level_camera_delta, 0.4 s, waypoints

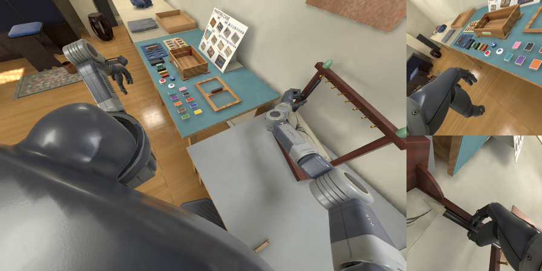R 481 460 502, 99 1 16, -16 -1 99, 12, tips 15 33 124, 24 60 125, 7 60 125, -10 42 58, -22 42 52. L -373 432 560, 0 100 -1, 5 -1 -100, 62, tips 15 -8 124, 24 -85 126, 7 -85 126, -10 -40 66, -22 -39 60. Base. Head 34 57. Camera 675, 0 84 54, 100 0 0

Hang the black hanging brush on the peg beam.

R500500500500500500507t500496500i500504500m500504500r500499501l501499501 L500500500500500500501t500499500i500501500m500500500r500500500l500500500 B500500500
